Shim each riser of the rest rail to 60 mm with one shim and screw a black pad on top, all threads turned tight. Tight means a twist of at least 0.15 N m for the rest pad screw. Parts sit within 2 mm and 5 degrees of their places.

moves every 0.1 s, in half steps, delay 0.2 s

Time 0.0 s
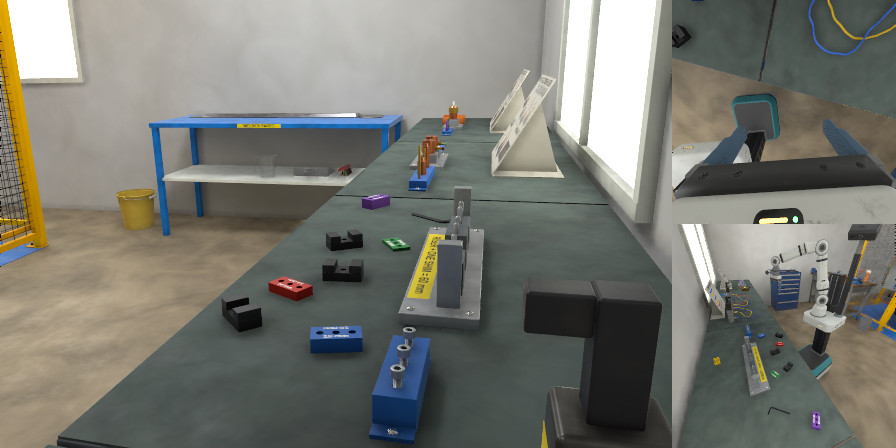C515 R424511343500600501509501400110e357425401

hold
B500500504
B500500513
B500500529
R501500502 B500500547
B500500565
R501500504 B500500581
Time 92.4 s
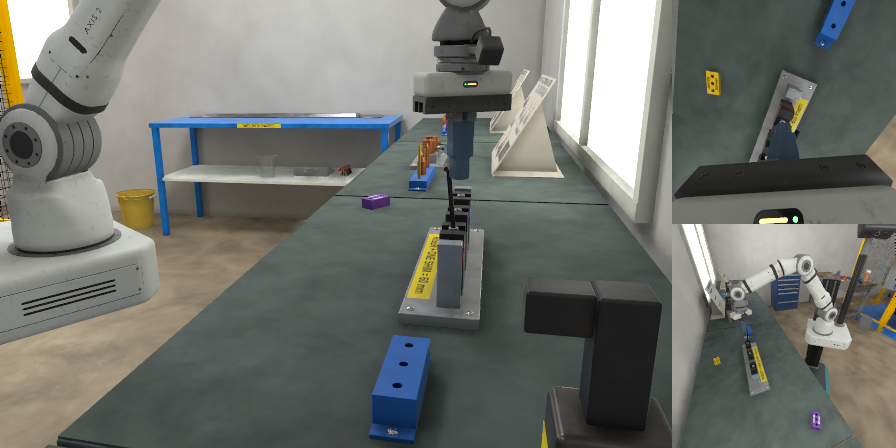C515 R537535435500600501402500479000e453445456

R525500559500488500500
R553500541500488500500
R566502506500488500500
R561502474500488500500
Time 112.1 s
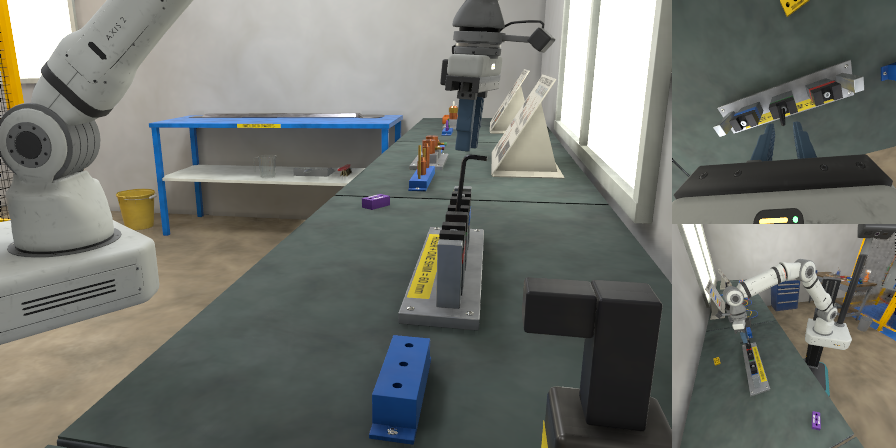C515 R548531464492600504451500413026e461451467

R499530504502482501500
R499542504501484502500
R500538500501494502474
R500524500
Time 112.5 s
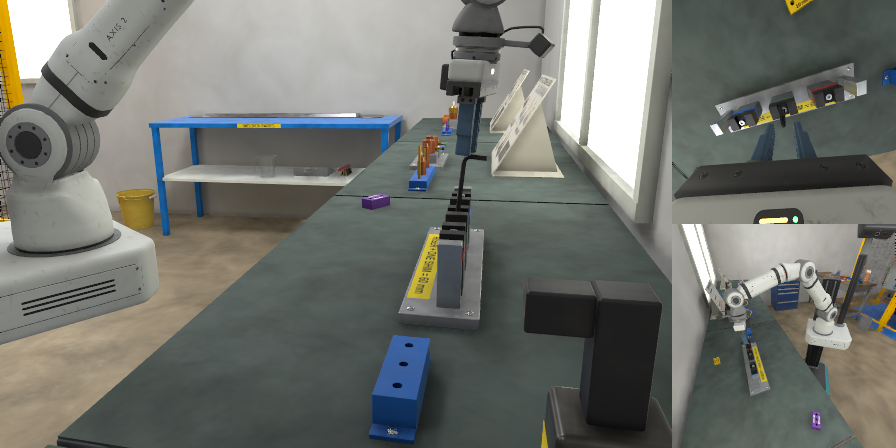C515 R548533464492600504457500410026e462451468

R500510500
hold
hold
hold
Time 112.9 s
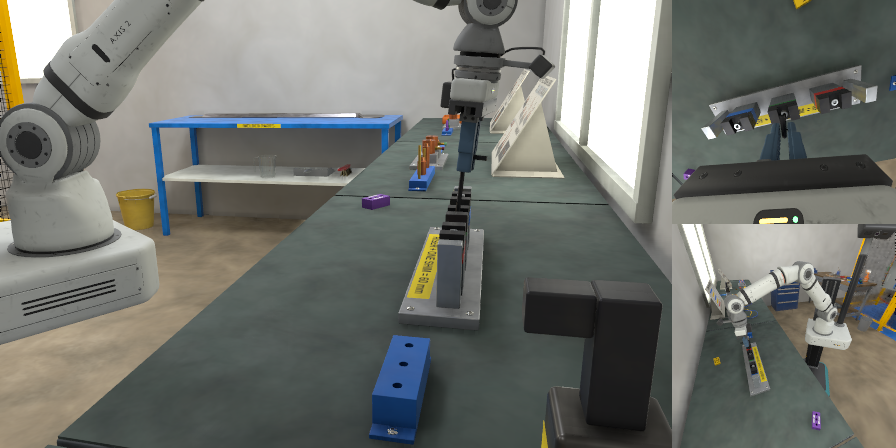C515 R548539464491600504459500409006e464453468

hold
R500486500
R499470502500496500500
R501454510499484498500
R502456522499470496500
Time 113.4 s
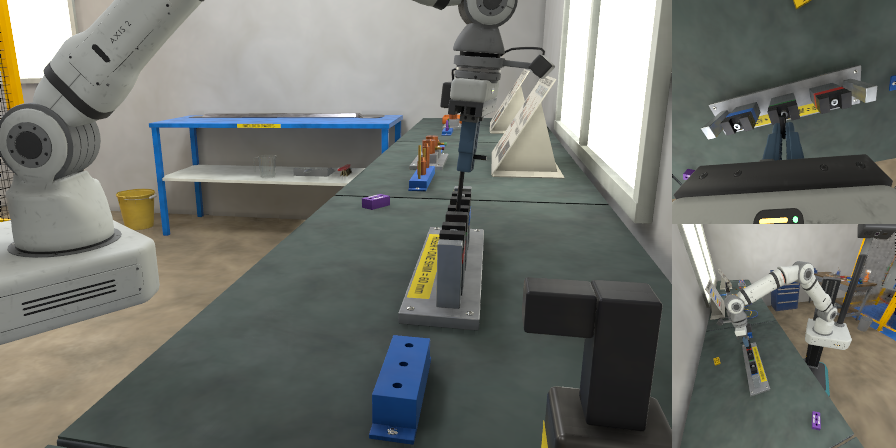C515 R548538465491600504459499409006e464453468

R505472534499454496500
R507484542499444498500
R508492543499440496500
R508498543501444496500
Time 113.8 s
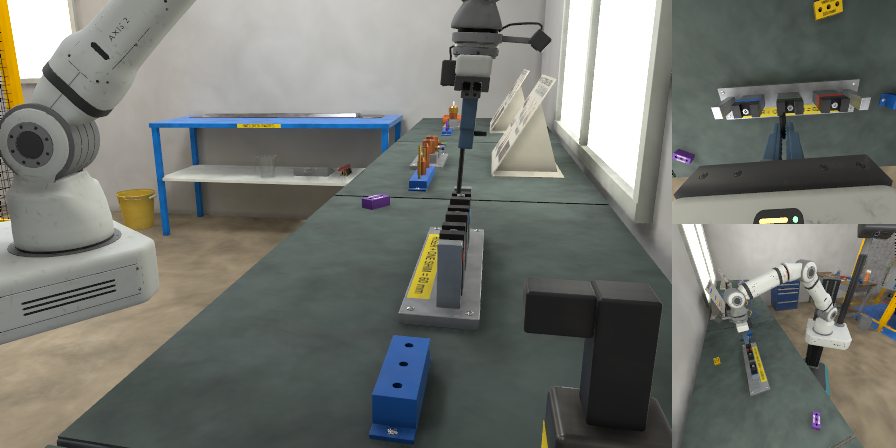C515 R548531469493600501482500402005e462451470

R506502538501450496500
R505502534501456498500
R506504536501452498500
R507504542501446498500
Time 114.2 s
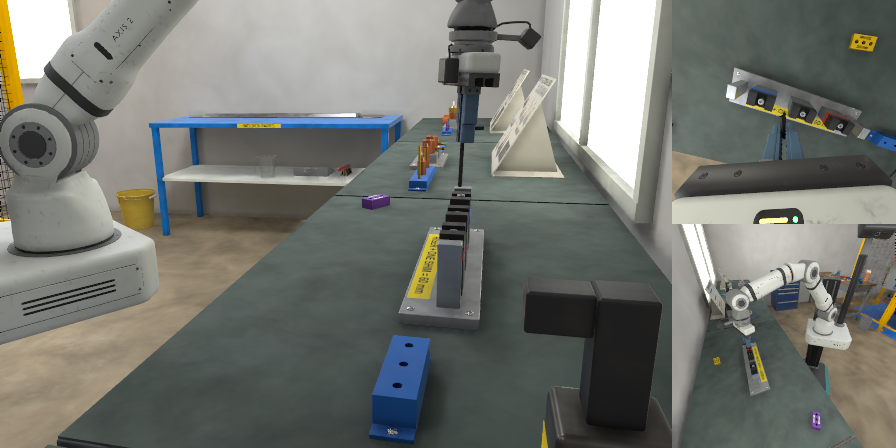C515 R550530478495600499520500402005e462451474

R509506545501440496500
R508508543503442495500
R506510536503452497500
R503508526501466498500
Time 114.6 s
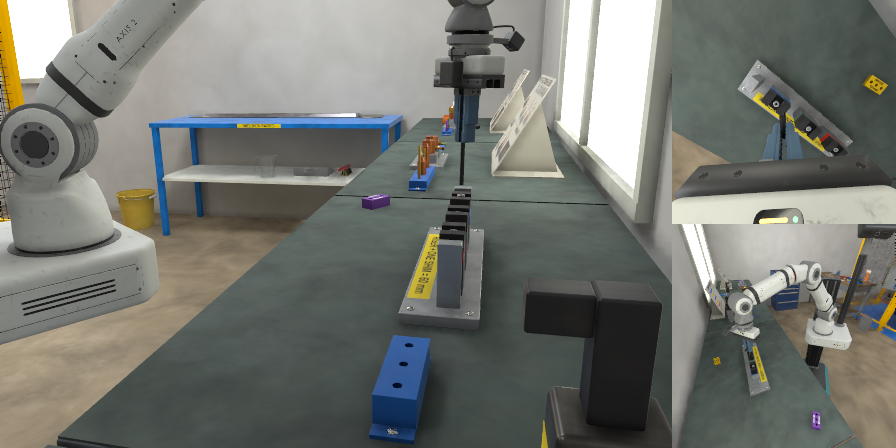C515 R552531486498600499555500416005e462452478

R501506512500482500500
R499502504500494500500
hold
R500498500
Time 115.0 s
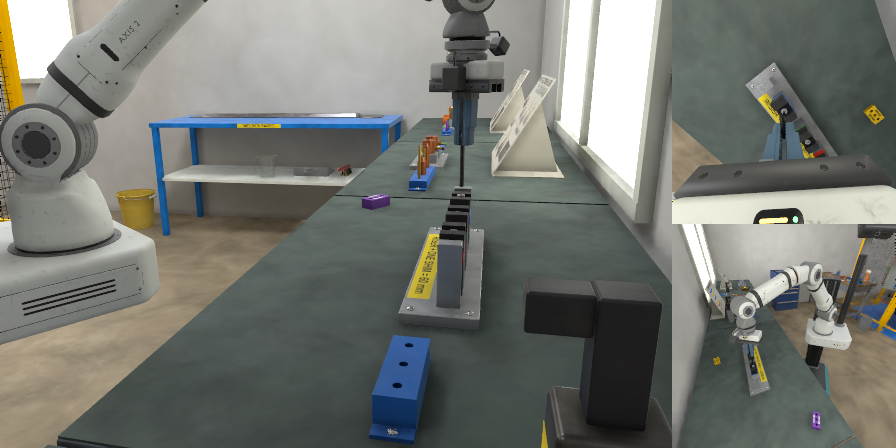C515 R552533490499600499571500429005e462452480

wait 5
R500508500
R500518500499500502500
R500522500
R502516499
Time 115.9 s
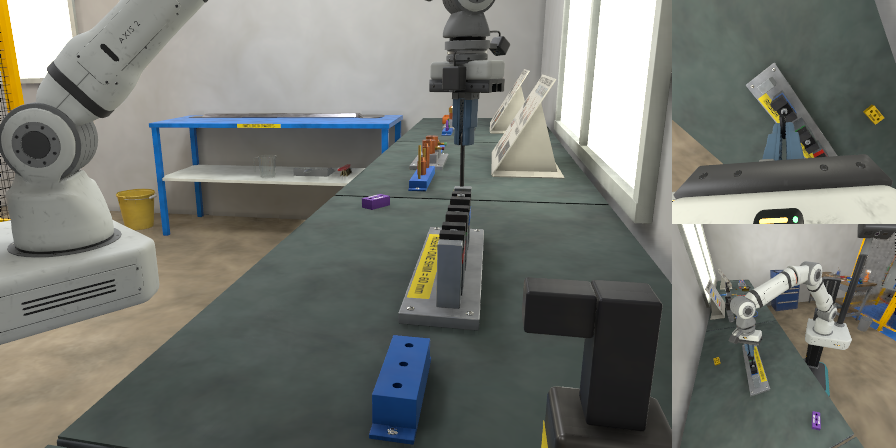C515 R552533490499600500571500429005e463452480

R499512498
R499510498
hold
R500510500498500501500
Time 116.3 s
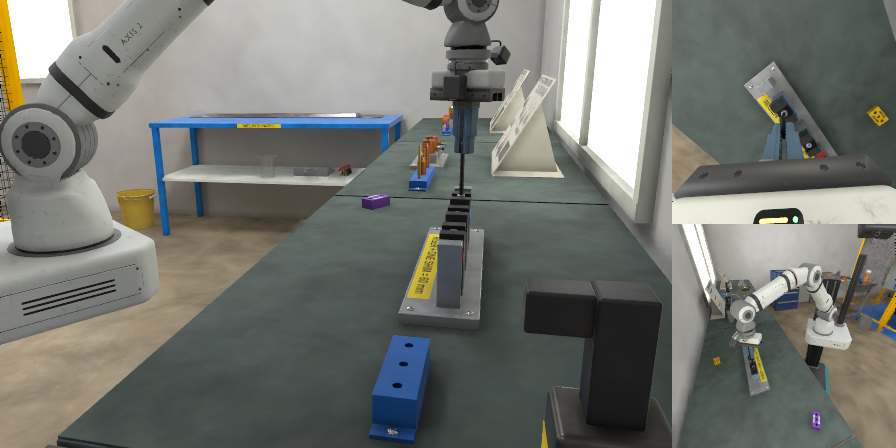C515 R552536490498600499571501429005e464454480

hold
hold
hold
R500506500
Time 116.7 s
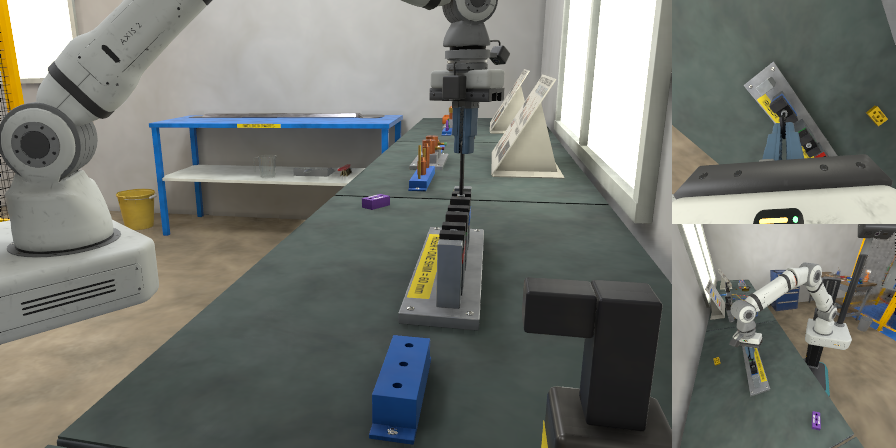C515 R552536490499600499571500429005e464453480

R500504500
R502502499501494502500
R504502501500488500500
R502504501500490500500
R497504503
R492504500500506500500
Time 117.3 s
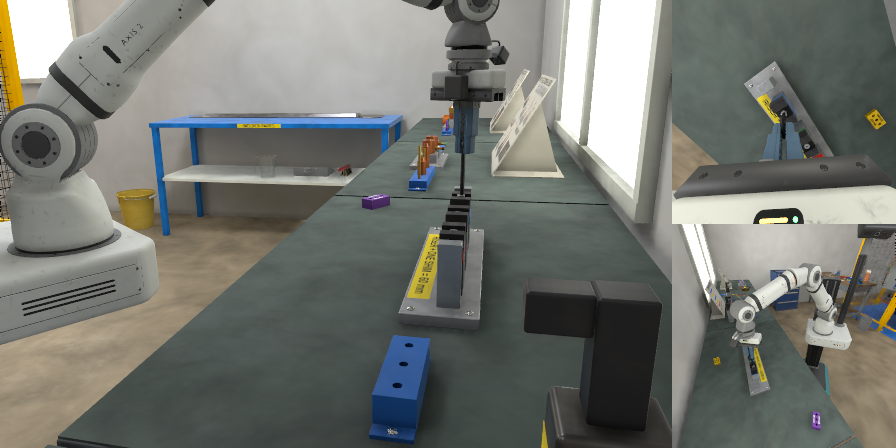C515 R553536490498600499574500433005e464454480

R493504498500512500500
R498504494501514502500
R504504493501514502500
R505506496
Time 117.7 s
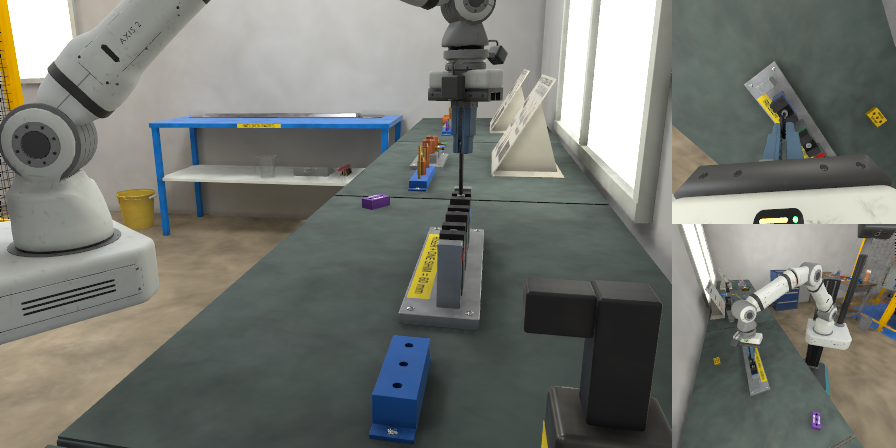C515 R552536490499600499571500430005e463453480

R502506501
R501504502498496499500
R499502502499490498500
hold
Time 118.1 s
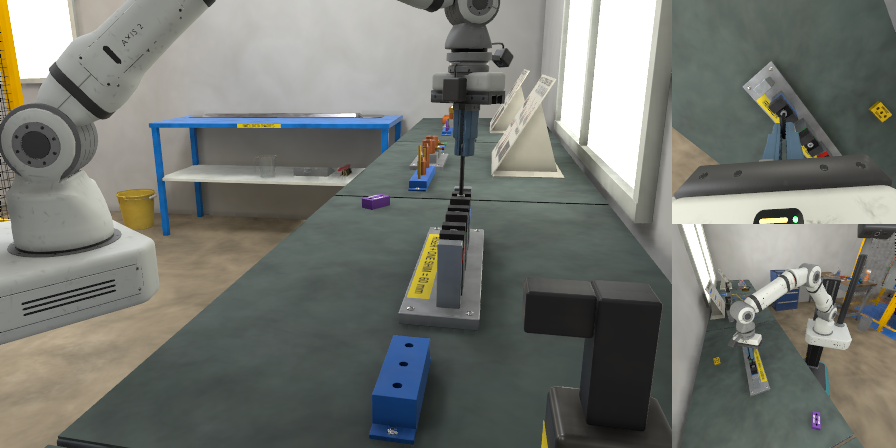C515 R553537490498600499567501426005e464454480

R500502500502496499500
hold
hold
R501502502500500500510
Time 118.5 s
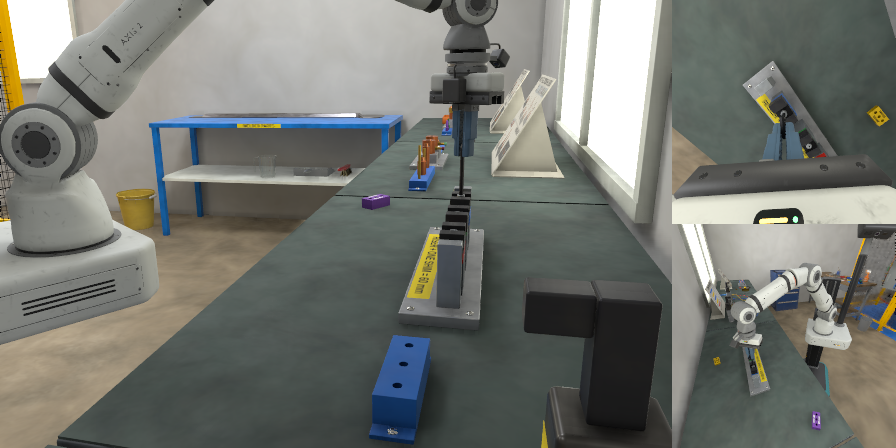C515 R552537490498600498571500429005e464454480

R501502502500500500509
hold
hold
R497498497
R488494487
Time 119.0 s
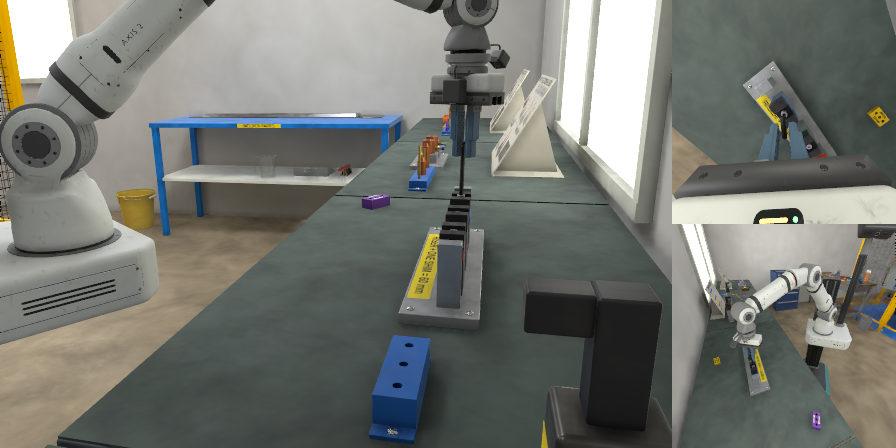C515 R552538490498600499571500429014e464454480

R477490477
R469488469501498498500
R467486472501498498486
R470492496500506500500
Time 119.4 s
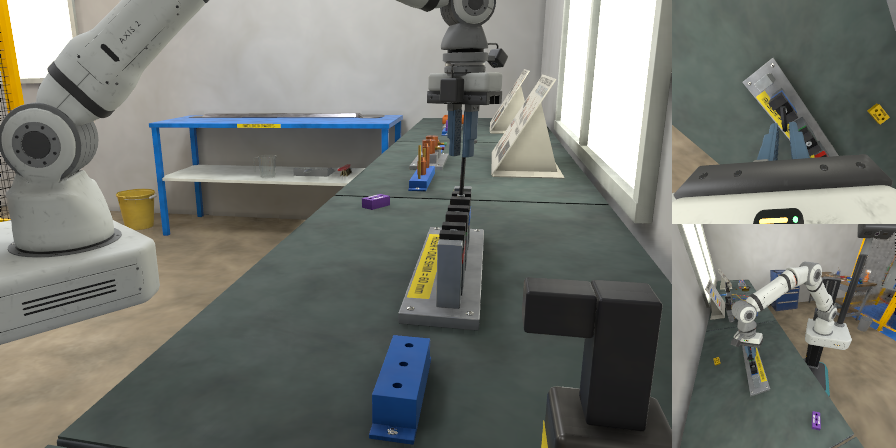C515 R550537488498600499571500429014e462452479

R480496531500514500500
R499500556500518500500
R521500561500518500500
R547502543501518502500
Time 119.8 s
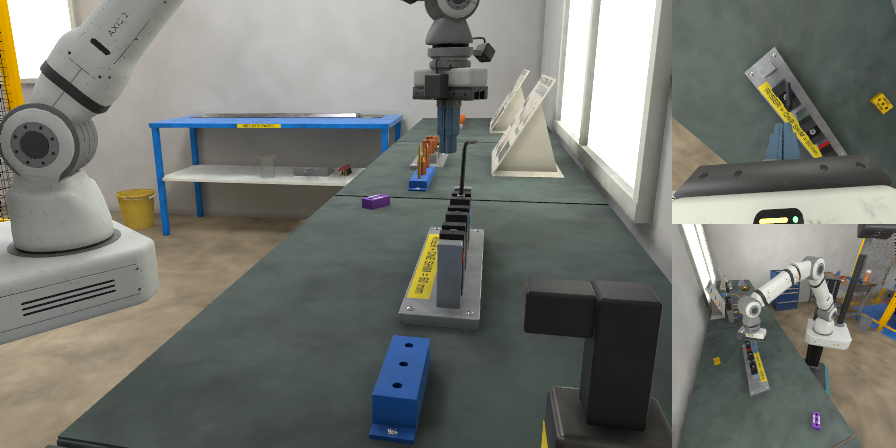C515 R545535487499600499568500427000e457447479

R563502518500518500500
R562502483502518499500
R546500456502518499500
R516498437500518500500
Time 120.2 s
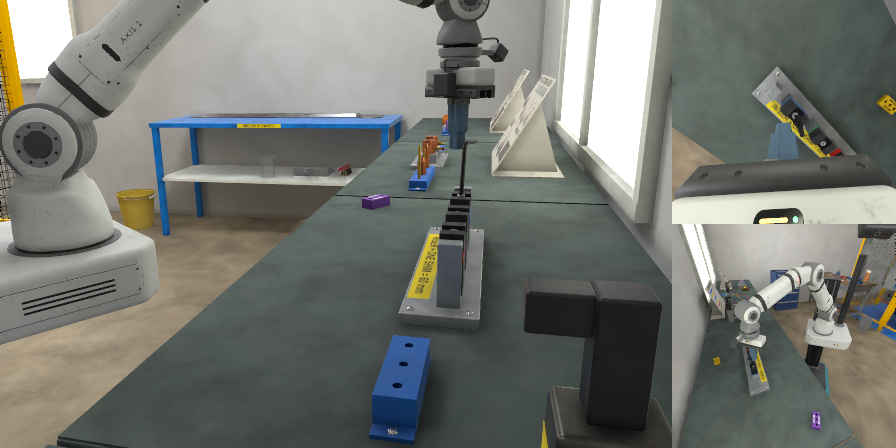C515 R552535496499600499559500419000e464454483

R488500435499518498500
R455500452499518498500
R438498478500518500500
R436498516500518500500
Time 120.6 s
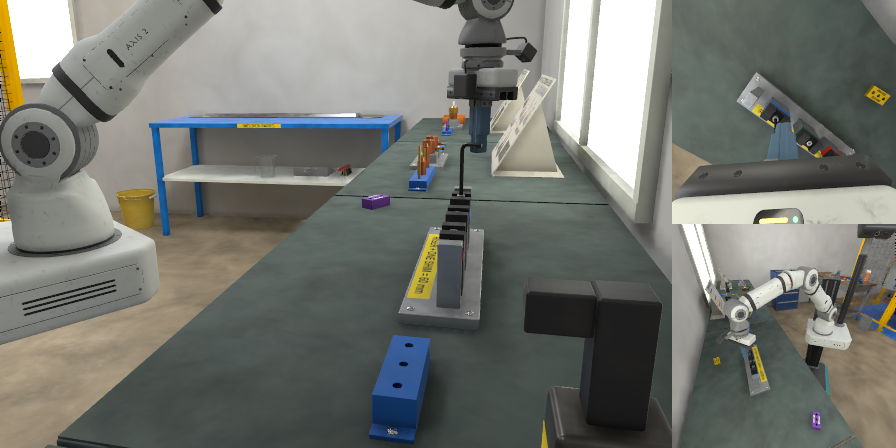C515 R558536487499600500549500413000e467456478

R450500545500518500500
R480500564500518500500
R512500565501518502500
R544500546501518502500
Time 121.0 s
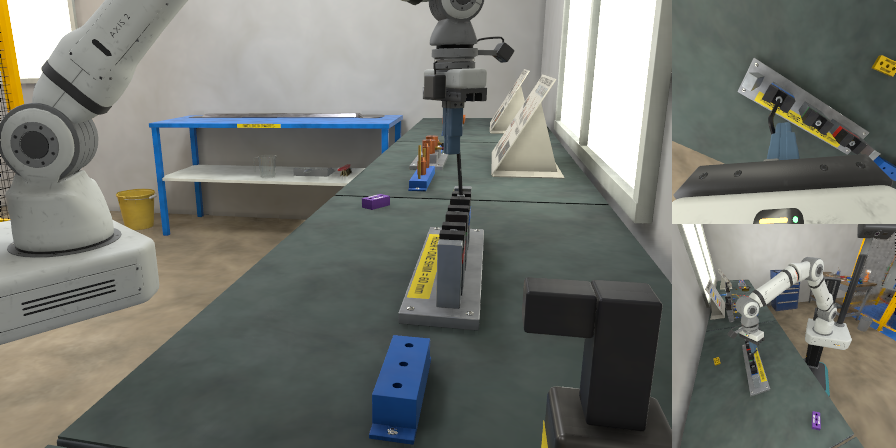C515 R546536487500600500536500407000e458448478

R562500520500518500500
R563500487500518500500
R551500459502518499500
R520502438502520499500
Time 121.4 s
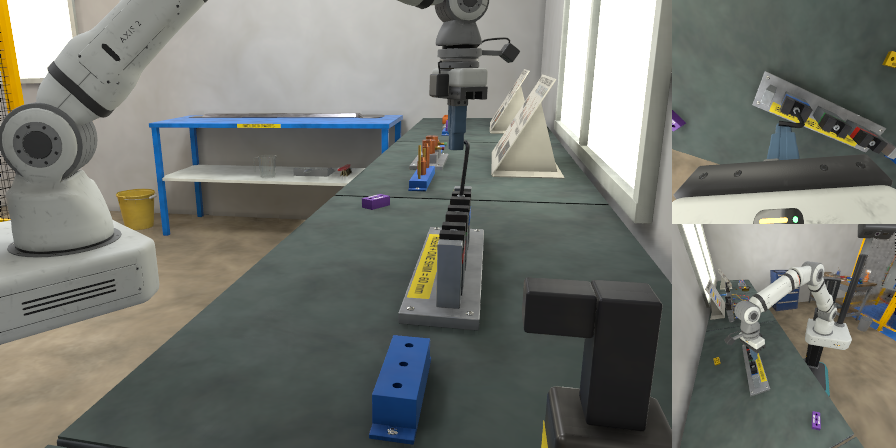C515 R552536496499600500524500403000e463453483

R487500433499520498500
R455498452499518498500
R440498477499516498500
R437500511500518500500
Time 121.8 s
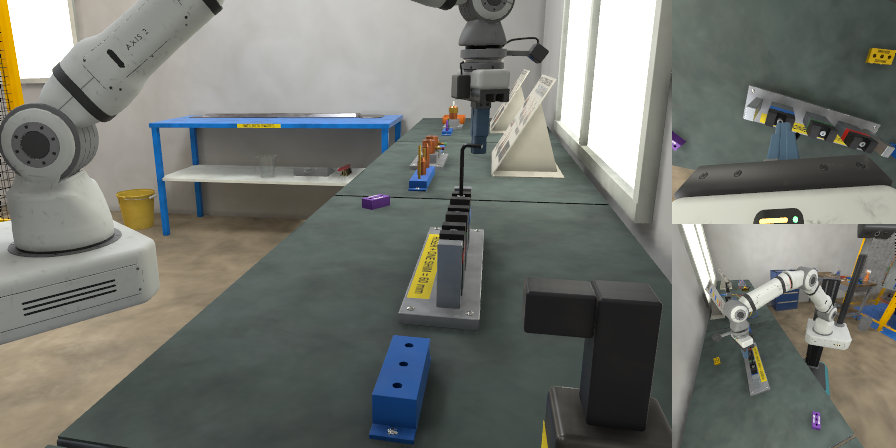C515 R557536486499600500511500401000e467457478

R449500539500518500500
R478500562500518500500
R510500566501518502500
R543500550501518502500
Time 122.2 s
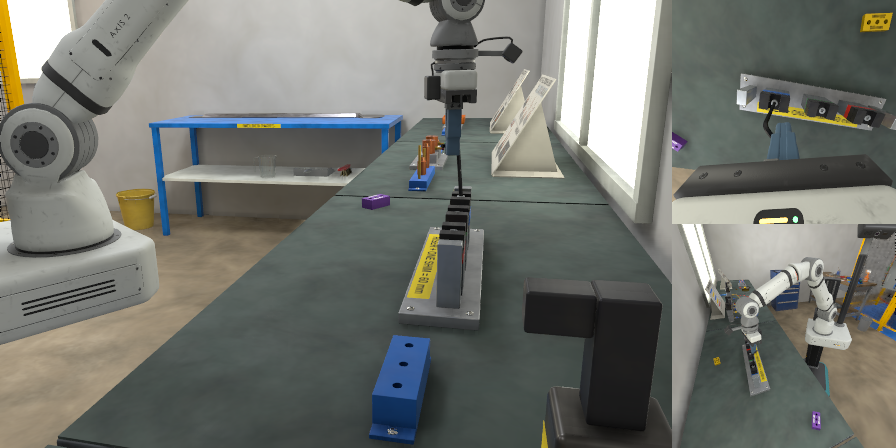C515 R546536486500600500498500400000e458448478

R561500524500518500500
R561500489500518500500
R549500459500518500500
R522500438502518499500
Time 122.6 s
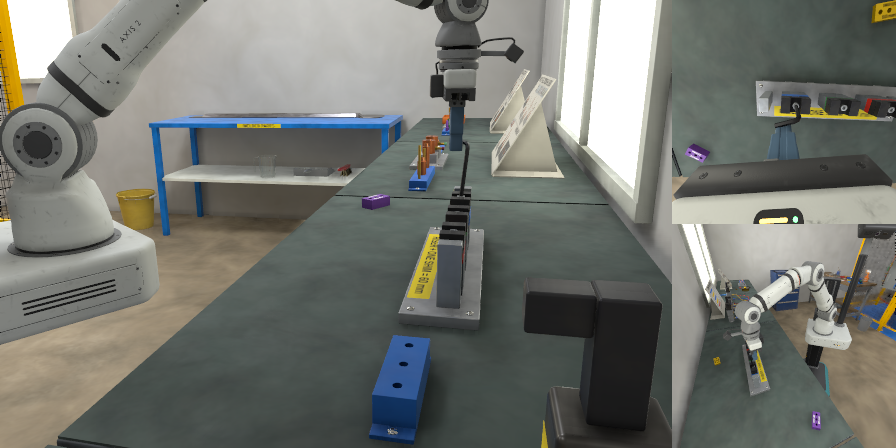C515 R552536496499600500486500401000e463453483

R492500434501518498500
R459500451500518500500
R441500475500518500500
R436500510500518500500
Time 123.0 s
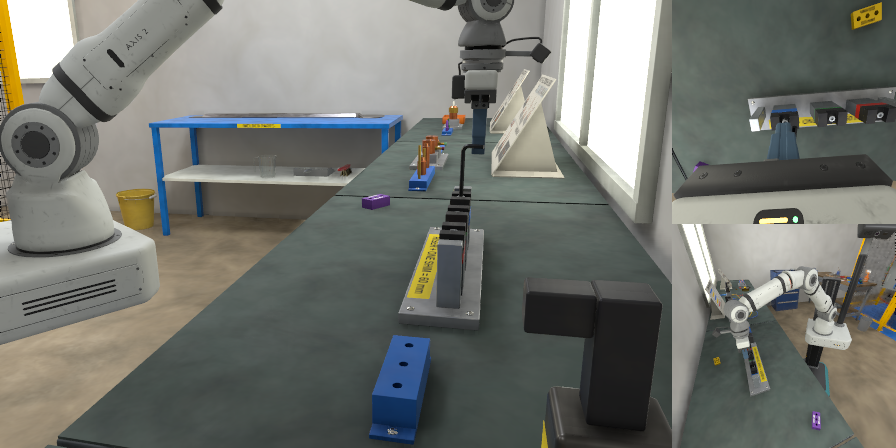C515 R557536486499600501474501404000e467456478

R446498538500518500500
R475498559500518500500
R506500567500518500500
R539502551500518500500
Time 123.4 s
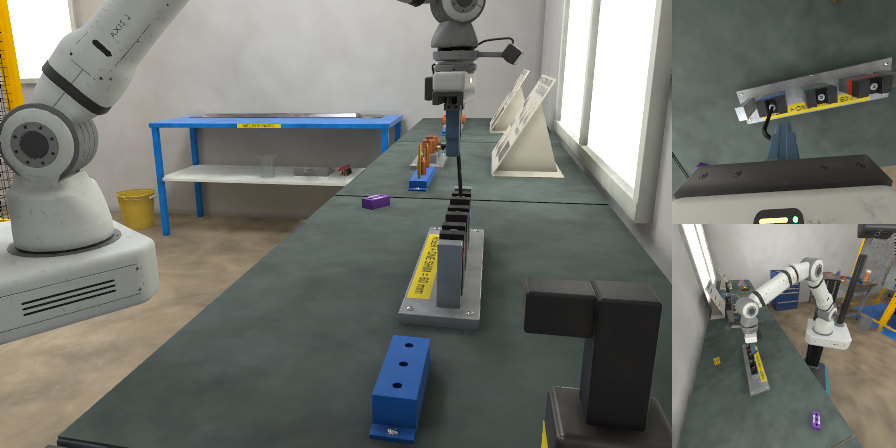C515 R546536486500600501461501408000e458448478

R558502527501518502500
R564502490500518500500
R554500462500518500500
R525498441502520499500
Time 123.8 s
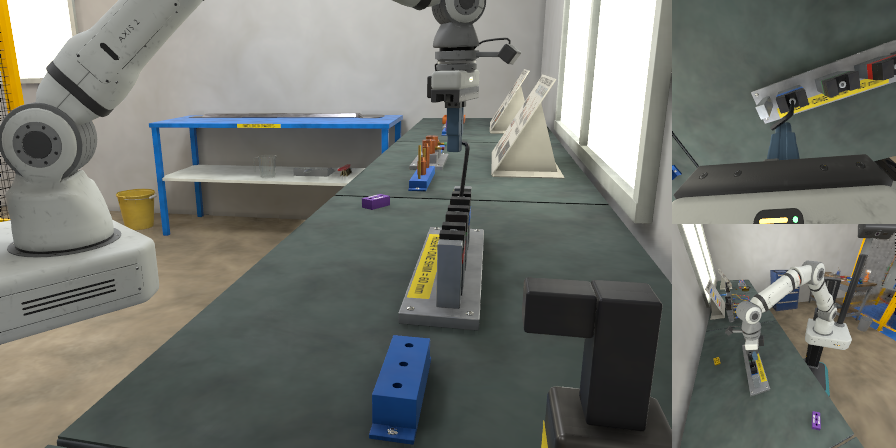C515 R551536496499600500450500413000e463453482

R494500435502520499500
R462500446499518498500
R442498471499516498500
R435498506500518500500
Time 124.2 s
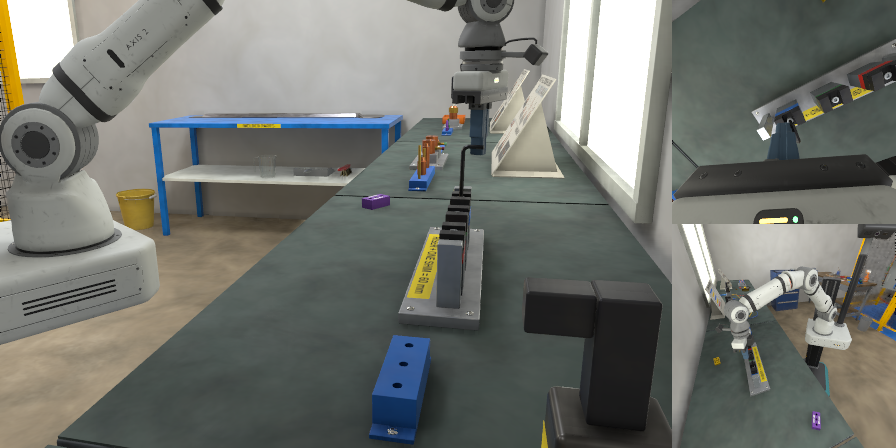C515 R557537487499600501439500421000e467457478

R446500536500518500500
R473502559498518501500
R502500568500518500500
R532500555501518502500
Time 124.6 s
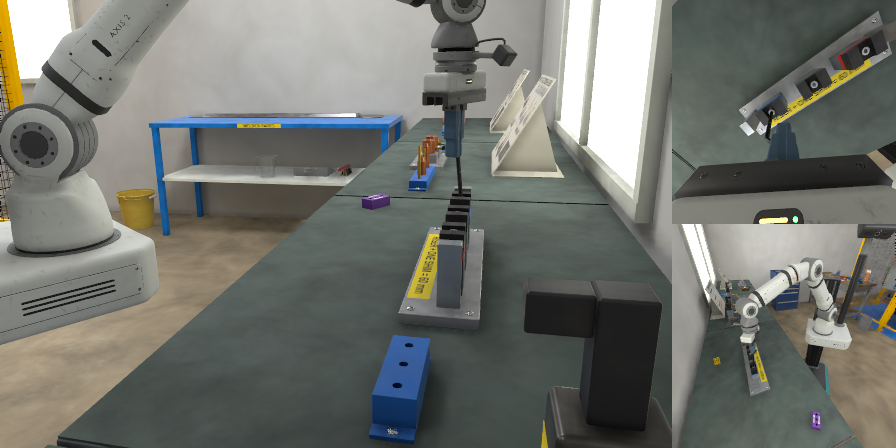C515 R546537486500600501430501429000e458448478

R549500534501518502500
R553502510
R546500495
R533500485501500498500
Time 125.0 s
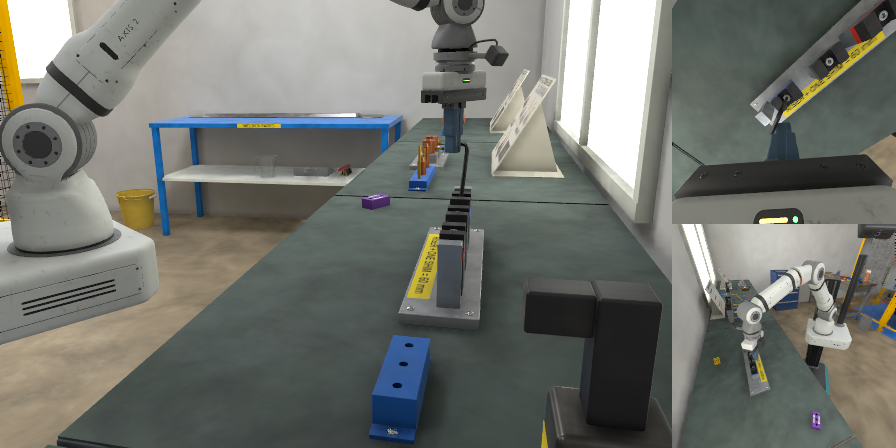C515 R549537496499600501422500437000e462452483

R522500481
R515498481
R514498482
R511500487
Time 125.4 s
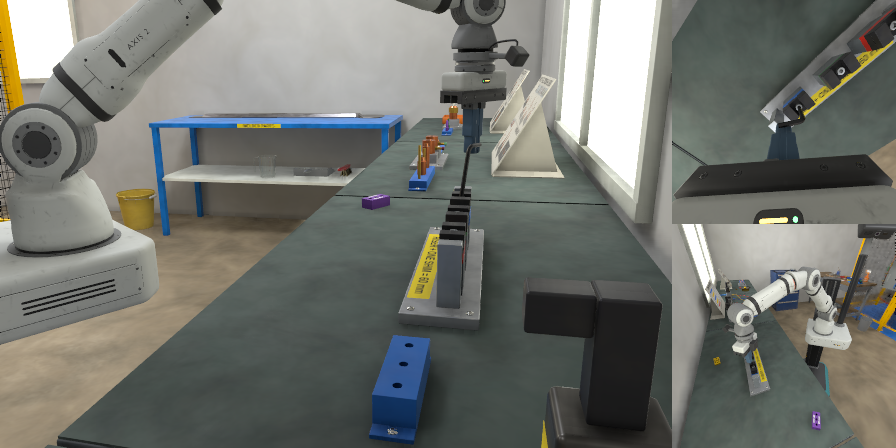C515 R557537495500600501420500440000e467458482

hold
R507500490
hold
hold
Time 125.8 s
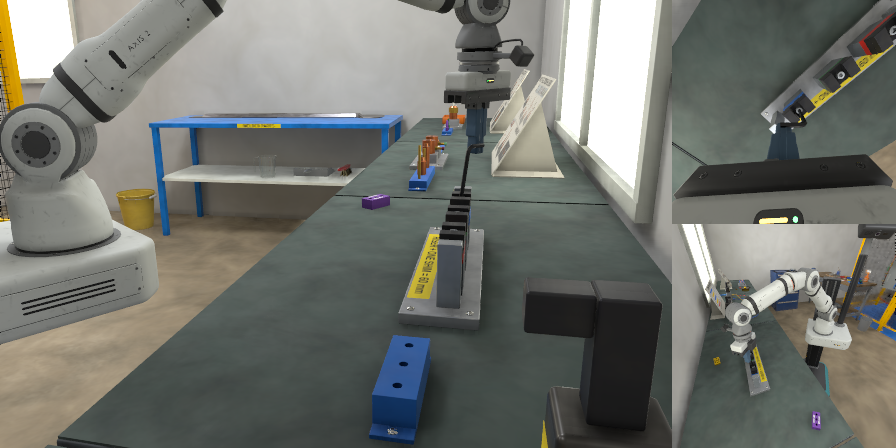C515 R558537494499600502420500440000e468459481

hold
R498498499498500499500
R490496507496498499500
R484490511
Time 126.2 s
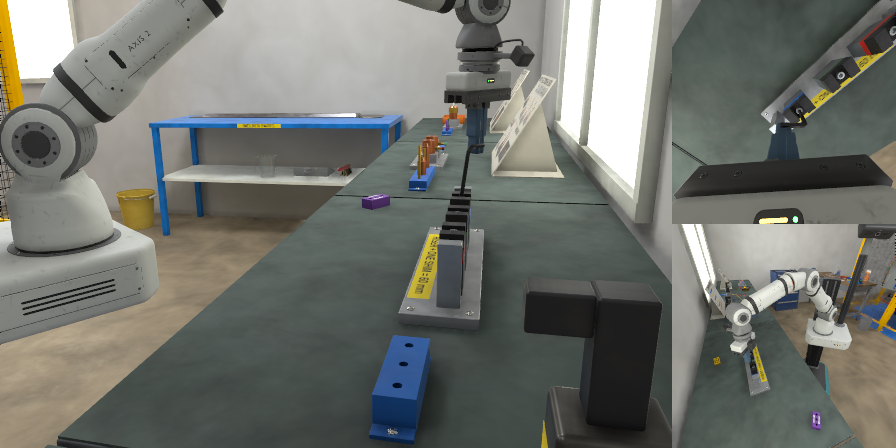C515 R558537494499600502420501440000e468459481

R483484513
R490474507498500499500
R494470502493500496500
R494478500482502488500
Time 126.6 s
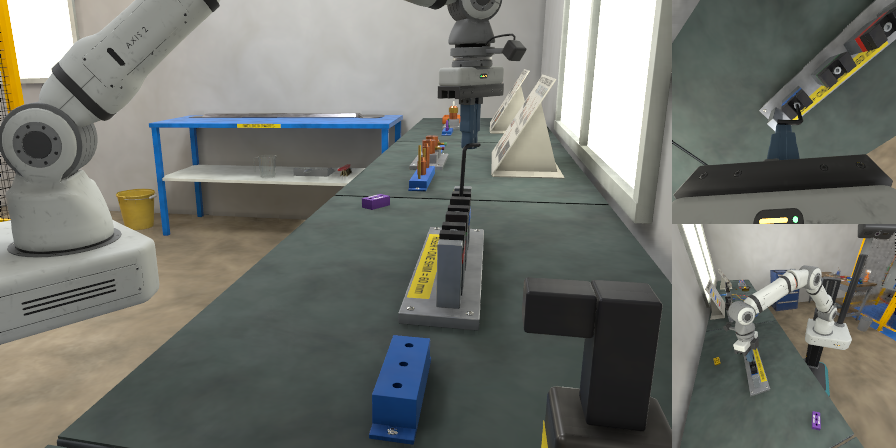C515 R556535496500600500421500439000e466456483

R489492499474506480526
R487504497463508473500
R486510496458510470500
R487514497461508473500
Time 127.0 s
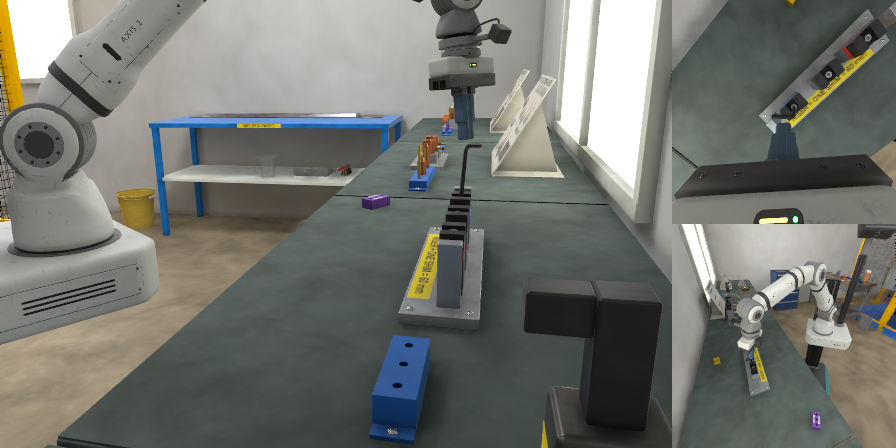C515 R554531496507599489419499441000e461452485

R489514499466506476500
R487514497461508473500
R485514498456508471500
R485514500461508473500
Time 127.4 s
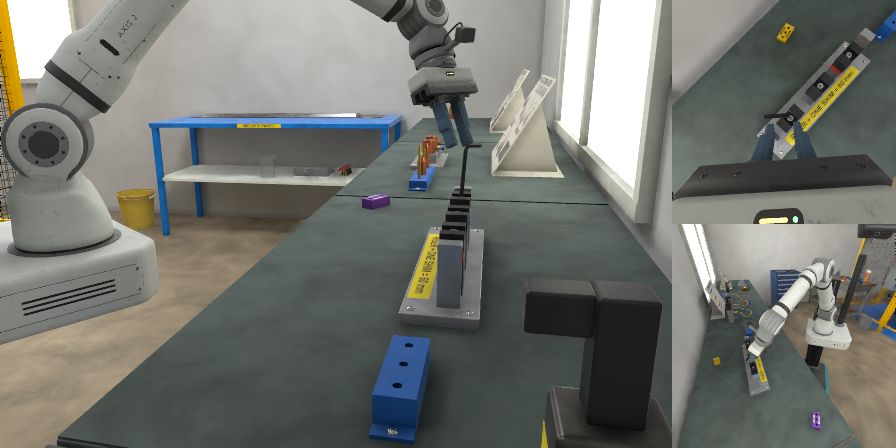C515 R552534495524589461416499446026e455448491

R489512499472506481500
R493506498485504490500
hold
R500500500
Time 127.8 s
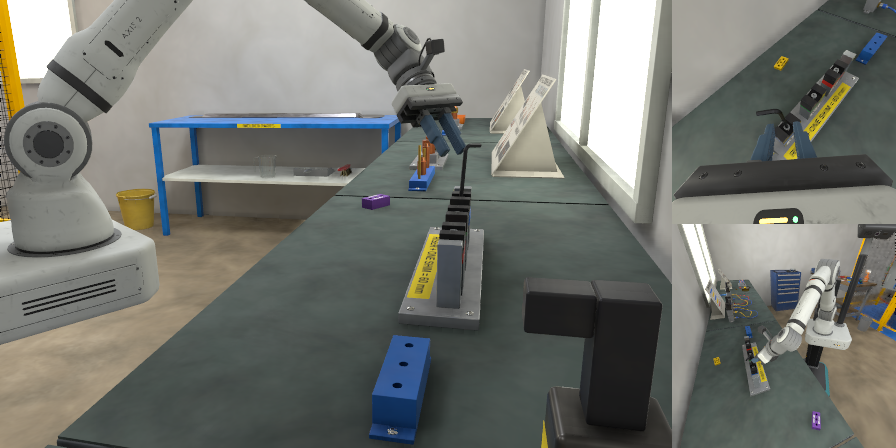C515 R549537495535572439413500450026e454448498

hold
hold
hold
hold
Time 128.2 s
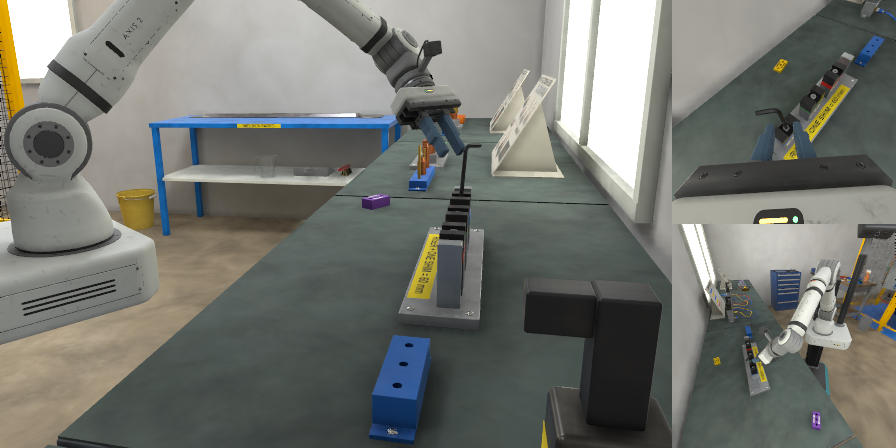C515 R549537495535571439413500451026e454449499

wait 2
R503512489500494500500
R507522479500490500500
R509528474
R511522478500498500474
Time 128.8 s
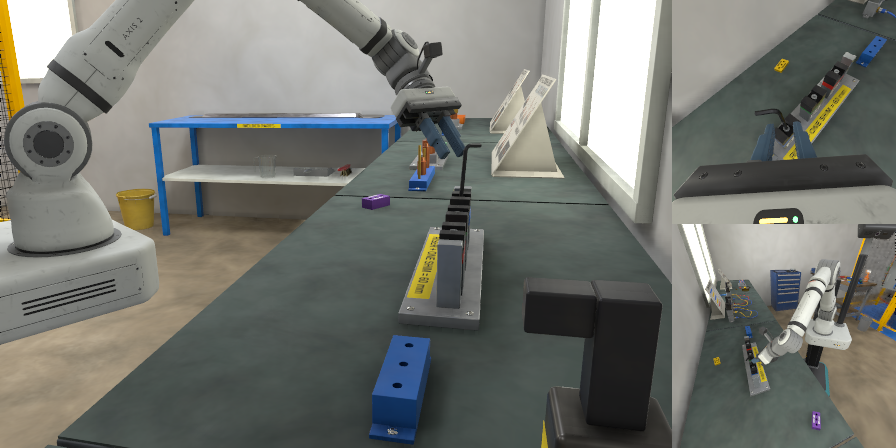C515 R549539493536571439414500449026e454449498

R508516485
hold
hold
hold
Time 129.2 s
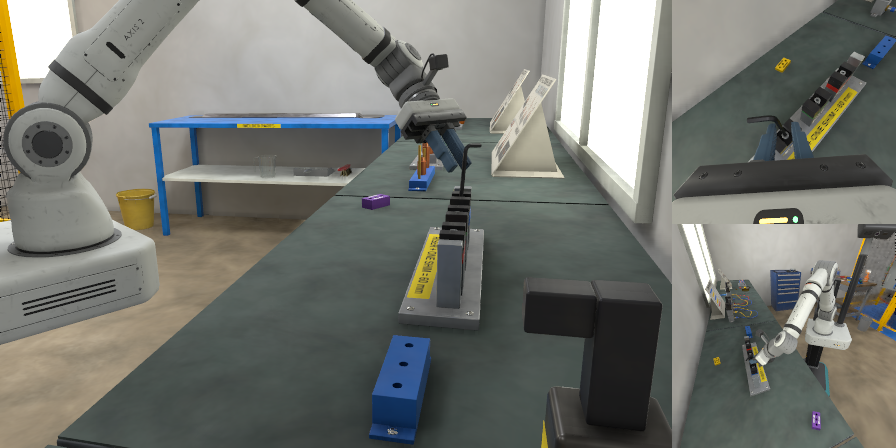C515 R551543490537571440415500447021e456450497

R500500500
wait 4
R500482500
R499466502502500501500
R497458513510498507500
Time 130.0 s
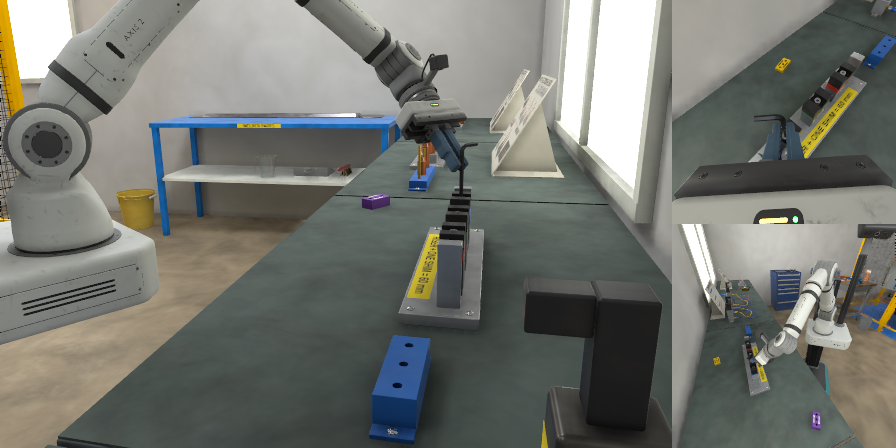C515 R551543490537571440415500447006e456450497

R497468526520498513500
R498490546533498522500
R496514561544498531500
R496534574552498537500
